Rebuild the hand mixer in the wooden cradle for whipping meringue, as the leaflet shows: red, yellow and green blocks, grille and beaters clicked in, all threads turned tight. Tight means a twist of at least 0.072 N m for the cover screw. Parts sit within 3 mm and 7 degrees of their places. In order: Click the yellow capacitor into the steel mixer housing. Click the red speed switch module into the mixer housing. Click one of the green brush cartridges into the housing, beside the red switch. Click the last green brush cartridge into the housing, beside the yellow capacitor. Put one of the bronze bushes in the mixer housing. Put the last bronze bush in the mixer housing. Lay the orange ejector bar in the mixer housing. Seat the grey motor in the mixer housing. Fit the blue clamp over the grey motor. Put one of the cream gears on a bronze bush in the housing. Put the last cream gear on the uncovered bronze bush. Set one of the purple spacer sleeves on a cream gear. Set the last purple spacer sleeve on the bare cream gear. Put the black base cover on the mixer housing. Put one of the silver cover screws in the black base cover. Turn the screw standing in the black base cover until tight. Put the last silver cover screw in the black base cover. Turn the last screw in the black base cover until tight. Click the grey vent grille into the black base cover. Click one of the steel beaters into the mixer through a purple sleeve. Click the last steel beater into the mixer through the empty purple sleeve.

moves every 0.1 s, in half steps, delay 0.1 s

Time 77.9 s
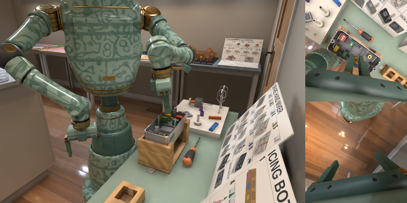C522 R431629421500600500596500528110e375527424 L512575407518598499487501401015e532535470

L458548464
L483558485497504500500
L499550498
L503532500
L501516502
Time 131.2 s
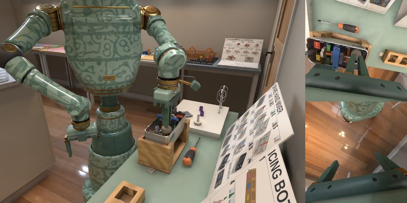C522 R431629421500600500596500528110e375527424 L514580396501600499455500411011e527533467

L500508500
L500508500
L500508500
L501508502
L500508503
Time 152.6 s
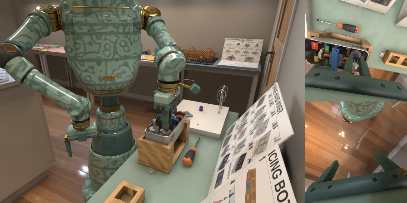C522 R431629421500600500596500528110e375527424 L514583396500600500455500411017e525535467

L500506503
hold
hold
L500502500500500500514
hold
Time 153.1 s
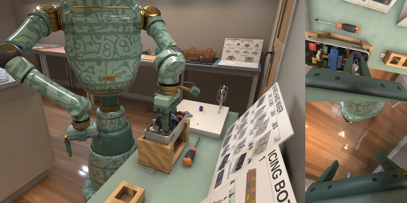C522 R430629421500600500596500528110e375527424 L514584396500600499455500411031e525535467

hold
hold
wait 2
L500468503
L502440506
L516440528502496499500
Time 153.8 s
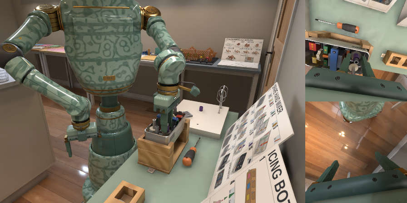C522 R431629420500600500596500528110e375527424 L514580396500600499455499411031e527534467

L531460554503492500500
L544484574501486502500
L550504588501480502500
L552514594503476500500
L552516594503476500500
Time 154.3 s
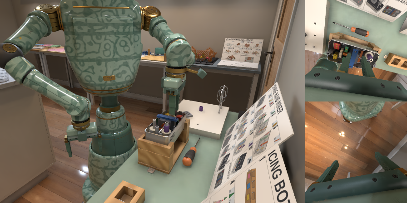C522 R431629421500600500596500528110e375527424 L525575416501600499469499405031e544539483

L552518591503478500500
L552520591501478502500e552510591
L552522591501476502500e545510594
L553524593503476500500e541502597
L552526591503476500500e537494598
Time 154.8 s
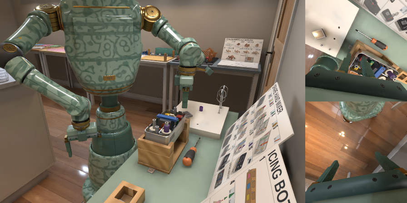C522 R431629421500600500596500528110e375527424 L539580440501600499489499401031e558541508

L552526591501476502500e534488600
L551526592501478502500e530482601
L551524592503478500500e526472599
L551524589502476499500e521462597
L551526589500476500500e517454595
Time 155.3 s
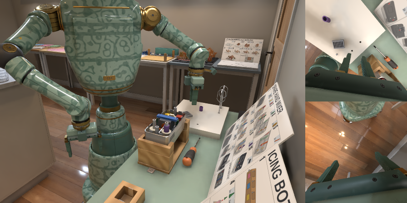C522 R431629421500600500596500528110e375527424 L551586461500600500509500400031e566535535

L552526591501476502500e515444592
L551524589503478500500e511438583
L547526585502480499500e500448573
L543530576502484499500e487476565
L532534558502490499500
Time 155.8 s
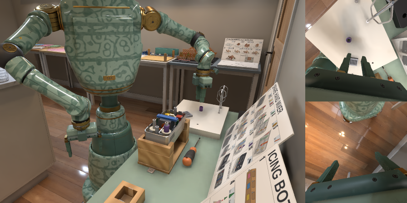C522 R431629421500600500596500528110e375527424 L565594486500600499529499404031e567523557

L520538540
L509534521502498499500
L502524509
L498512501
hold
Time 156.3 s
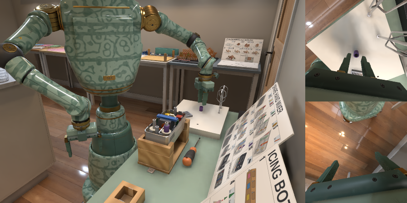C522 R431629421500600500596500528110e375527424 L568601491500600500532500405031e563526560

hold
hold
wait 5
L500516500
L500530500
L500532500
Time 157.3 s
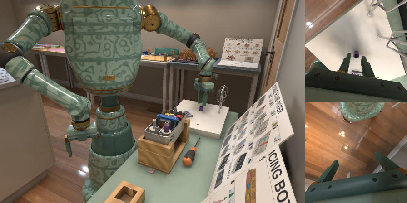C522 R431629421500600500596500528110e375527424 L568604491500600500532500405031e563529560

L499526498
L499514498
hold
hold
hold
L498500501500500500477
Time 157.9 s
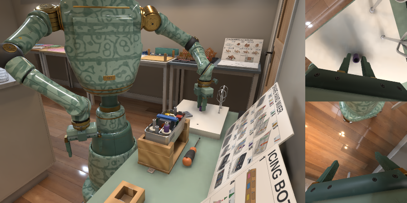C522 R431629421500600500596500528110e375527424 L568608491500600500532500405031e561531559

hold
hold
hold
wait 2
L499482498
L494464492500502500500
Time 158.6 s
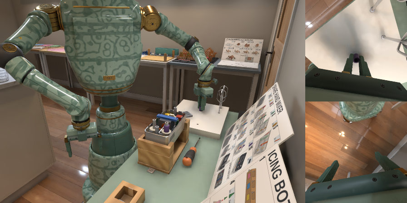C522 R431629421500600500596500528110e375527424 L568607490500600500532500405018e562530559

L478450471500506500500
L463446448502510499500e521492459
L450448432502516496500e517512439
L444454424501520494500e508530428
L442458421501522494500e498542421
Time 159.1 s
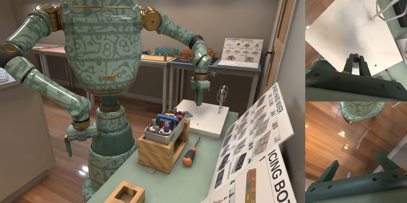C522 R431629421500600500596500528110e375527424 L556593475504600501519500402018e566530547

L442458421501524494500e491544413
L442458421501524494500e488538409
L441458419499522496500e484532404
L442458421498522494500
L442458421498522494500
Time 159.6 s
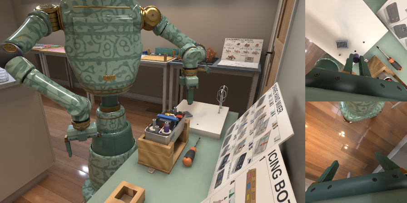C522 R431629421500600500596500528110e375527424 L543583456509600500500500400018e563539522

L442458421498522494500
L442462421500522493500
L441466419498522494500
L439468418498522494500e466478403
L439474418498522494500e464470407
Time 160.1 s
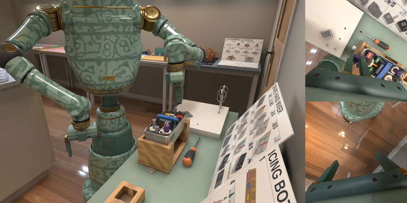C522 R431629421500600500596500528110e375527424 L527574434515599497479501402018e555537495

L438480416496522495500e454478414
L437482418496522495500e440492422
L437484417496522495500
L439488421496520495500
L447492427495518496500
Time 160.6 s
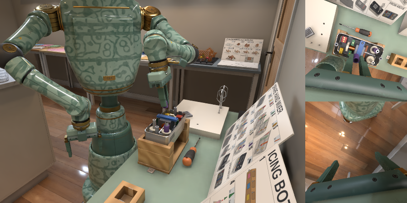C522 R430629420500600500596500528110e375527424 L509569409520598492459501409018e539533474

L456504443496512498500
L467516457497506500500
L482522476497502500500
L494522492
hold
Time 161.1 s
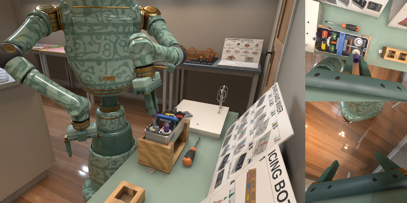C522 R431629421500600500596500528110e375527424 L503573401521597490455500411018e528534468

L501506502
hold
hold
hold
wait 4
L498506501
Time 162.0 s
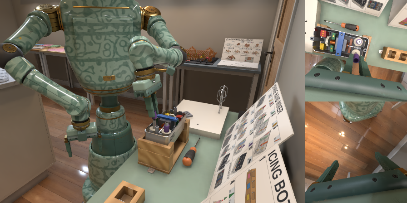C522 R430629421500600500596500528110e375527424 L504573401520597490455500411018e528535468

L498512501
L499510498499500498500
hold
L503500500
L504500499501500502500
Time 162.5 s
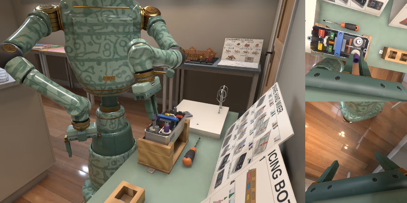C522 R430629421500600500596500528110e375527424 L504576401521597490455500411018e527535468

L504500499503500508500
L500502500505500514500
L500504500508500517500
L501504502509500518500
L500504503509500518500
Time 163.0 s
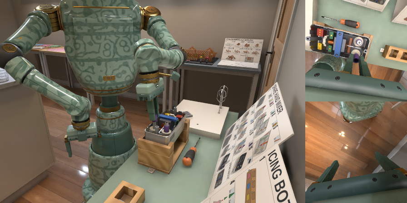C522 R431629421500600500596500528110e375527424 L504577401508600496455500411018e528535468

L498504501509500518500
L500502500506500511500
L500498500
hold
L500498500500500500500
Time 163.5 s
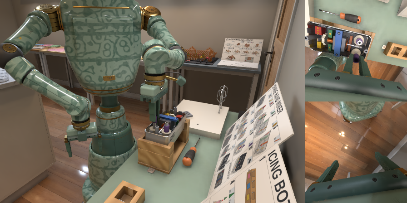C522 R430629421500600500596500528110e375527424 L504577401501600500455500411018e528534468

hold
hold
L500510503
L501522504
L501526502
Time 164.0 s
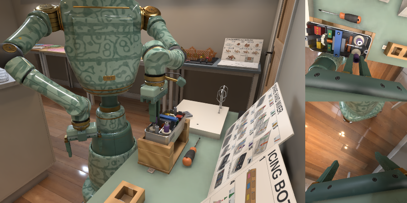C522 R431629421500600500596500528110e375527424 L504580401501600500455500411018e527535468

L501526502
L501520502
L501512502
L500506500
L498502501
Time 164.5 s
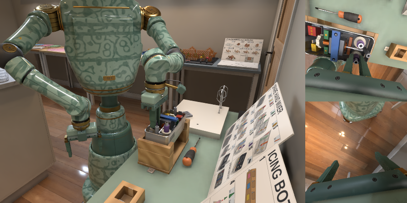C522 R431629421500600500596500528110e375527424 L504584401501600500455500411018e527537469

hold
hold
L501502502500500500530
hold
L500500500
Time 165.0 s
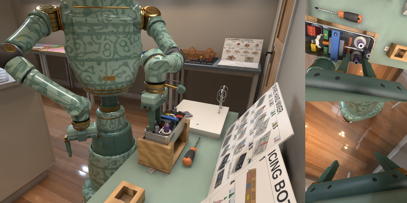C522 R431629421500600500596500528110e375527424 L504584401501600500455500411048e527537469

hold
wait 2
L501488502
L501478502
L500476500e499496498
L498478501
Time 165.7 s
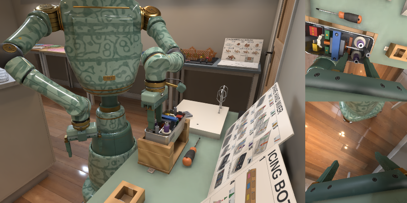C522 R431629421500600500596500528110e375527424 L505581401501600500455500411048e527536469

hold
hold
hold
L500498500
L500494500500500500540
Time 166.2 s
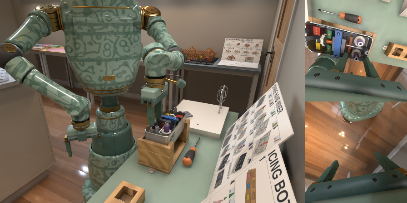C522 R431629421500600500596500528110e375527424 L504579401501600500455500411048e527536469

L502480503500500500540
L510466507500498500540
L537460519500494500522
L567462534500486500500
L587470544501476502500
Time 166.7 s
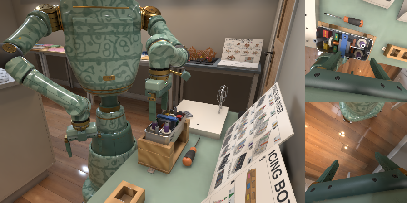C522 R430629420500600500596500528110e375527424 L512571405501600499460500408088e535533471

L595480551501468502500
L596486553501466502500
L595488551503464500500e564490557
L596490550503464500500e557490557
L597490551501462502500e553486560
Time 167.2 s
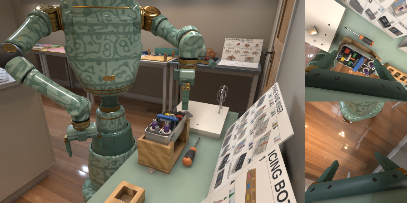C522 R430629421500600500596500528110e375527424 L540567419500600500493500400110e553531486

L597488551500462500500e551482559
L597488551502464499500e544480557
L595488551502464499500e540480555
L595488551500464500500e534480554
L596488550500464500500
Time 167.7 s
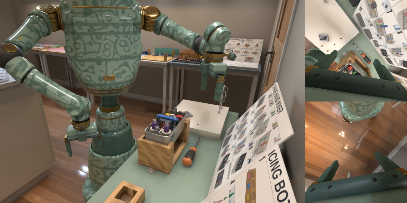C522 R430629421500600500596500528110e375527424 L563564432501600500524500403110e565526502

L596486550500464500500
L595488551501464502500
L593488549500466500500
L595492548502466499500
L593502549502464499500
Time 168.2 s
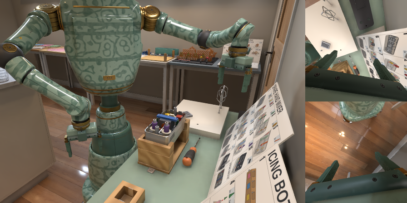C522 R431629421500600500596500528110e375527424 L591561446500600500557501418110e571519514

L589522547500464500500
L583544545499464498500
L569568538499464498500
L556582530500464497500
L547586525502466499500
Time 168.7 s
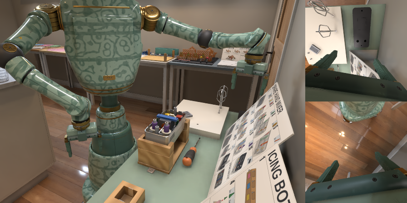C522 R431629421500600500596500528110e375527424 L610577457499600500581501442110e571521517

L541582521500470497500
L533570517499478498500
L527556515499486498500
L516540508
L508526504500498497500
